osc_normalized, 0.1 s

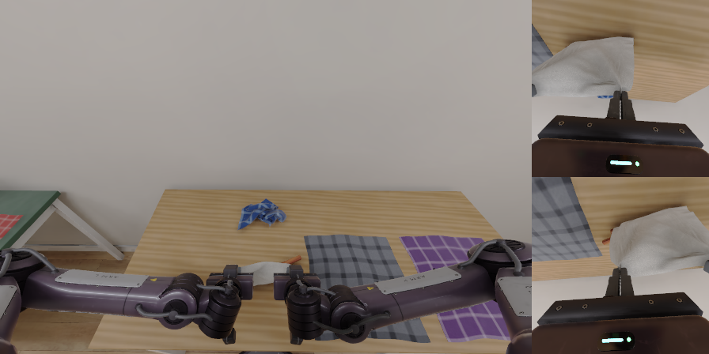R 352 -75 1021, 63 0 -78, 1 100 0, 2. L 353 86 1020, 62 -1 -78, 0 100 0, 2. Base. Head 0 45. Camera 136 0 1635, 70 0 -71, 0 -100 0

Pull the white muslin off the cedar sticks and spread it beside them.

[0.010, 0.000, 0.058, 0.002, -0.034, 0.001, 0.93, 0.008, -0.002, 0.060, 0.006, -0.029, 0.000, 0.94, 0.000, 0.000, 0.000, 0.000, 0.000]
